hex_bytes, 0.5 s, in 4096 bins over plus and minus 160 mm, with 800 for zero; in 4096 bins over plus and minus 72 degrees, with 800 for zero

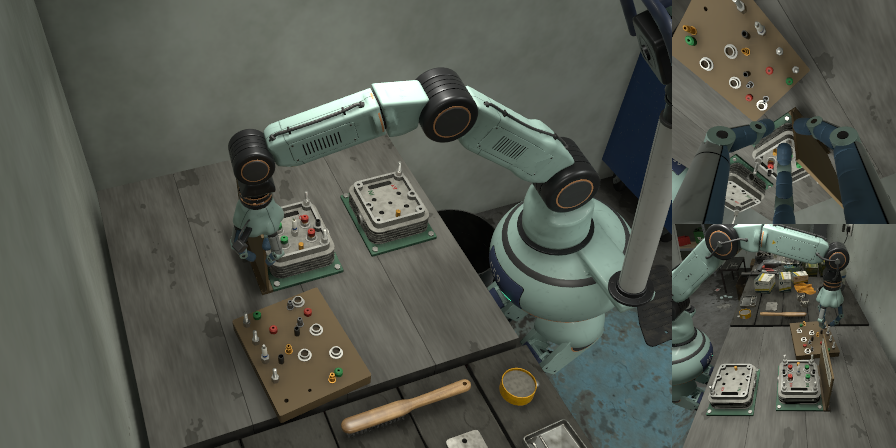R -139 1087 949, 1 100 0, -68 1 73, 27, tips 0 -21 146, 19 10 147, -18 11 146. Base. Camera 1287, 0 73 69, 100 -1 0

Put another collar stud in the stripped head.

A257C2A9680D7FA597D08800800800800800800800800800800800800
